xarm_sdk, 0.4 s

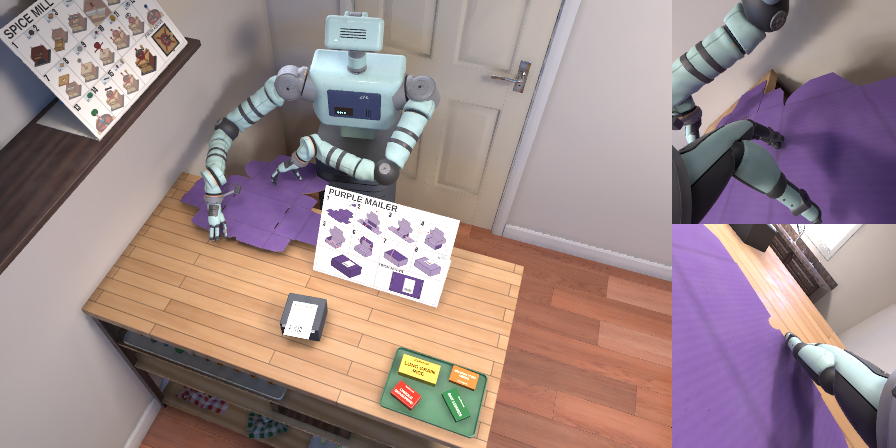R 528 -414 892, 0 0 -100, 100 5 0, 0, tips 49 84 65, 20 67 88, 4 71 93. L 251 -237 888, 1 -3 -100, -31 95 -3, 81, tips 13 11 103, 18 -89 104, 6 -84 106. Base. Camera 1622 237 2446, -60 -13 -79, -17 98 -3
right.set_servo_cartesian([528.0, -414.5, 891.7, -179.9, 0.2, 92.7])
right.set_gripper_position(0)
right.move_thumb(48.7, 84.0, 65.0)
right.move_index(19.7, 67.0, 87.7)
right.move_middle(4.1, 71.1, 93.5)
left.set_servo_cartesian([250.8, -236.9, 887.6, -178.1, -0.3, -161.9])
left.set_gripper_position(850)
left.move_thumb(13.2, 10.6, 103.2)
left.move_index(17.8, -89.0, 104.3)
left.move_middle(5.9, -84.5, 105.7)
base.move(0.0, 0.0, 0.0)

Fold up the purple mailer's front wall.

right.set_servo_cartesian([524.5, -413.1, 891.7, -179.8, 0.1, 93.2])
right.move_thumb(56.4, 78.1, 67.3)
right.move_index(19.7, 67.0, 87.6)
right.move_middle(4.1, 70.9, 93.4)
left.set_servo_cartesian([253.1, -236.7, 887.8, -177.9, 0.1, -161.9])
left.move_thumb(13.1, 10.9, 103.6)
left.move_middle(1.4, -91.8, 104.6)
